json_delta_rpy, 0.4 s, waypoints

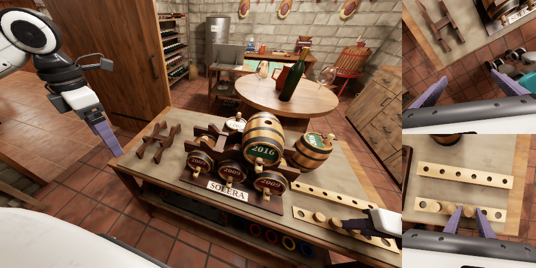R 426 -391 44, 26 1 -97, 1 -100 -1, 38. L 320 390 269, 0 0 -100, -34 -94 0, 128. Base. Head 20 42. Camera 149 29 552, 70 25 -67, 34 -94 0

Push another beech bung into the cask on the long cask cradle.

{"right": {"position": {"x": 0.2, "y": 0.1, "z": 0.1}, "grip": 0.00}, "base": {"forward": 0.2, "left": -0.1, "turn_left": 0.0}}
